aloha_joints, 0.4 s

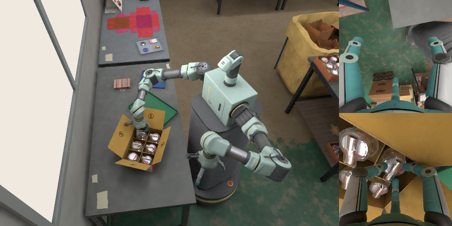R joints 68 40 -79 95 -141 106 -29, 512 -221 904, 0 0 -100, -65 -76 0, 40, tips 0 -29 147, 23 14 146, -25 14 146. L joints 138 62 -111 112 -108 128 -87, 383 344 1240, 0 0 -100, 0 -100 0, 142, tips 0 82 147, 71 -41 147, -71 -41 147. Torso joints 444. Base. Camera 774 745 2345, -28 -56 -78, -89 45 -1
[2.406, 1.085, -1.945, 1.950, -1.883, 2.230, -1.522, 1.00, 0.000, 0.082, 0.147, 0.071, -0.041, 0.147, -0.071, -0.041, 0.147, 1.184, 0.693, -1.381, 1.651, -2.464, 1.856, -0.512, 0.28, 0.000, -0.029, 0.147, 0.023, 0.014, 0.146, -0.025, 0.014, 0.146, 0.444, 0.000, 0.000, 0.000]

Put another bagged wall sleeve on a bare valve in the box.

[2.410, 1.083, -1.945, 1.947, -1.883, 2.235, -1.525, 1.00, 0.000, 0.082, 0.147, 0.071, -0.041, 0.147, -0.071, -0.041, 0.147, 1.281, 0.727, -1.345, 1.727, -2.448, 2.001, -0.454, 0.30, 0.000, -0.030, 0.147, 0.027, 0.015, 0.147, -0.025, 0.014, 0.146, 0.442, 0.000, 0.000, 0.000]
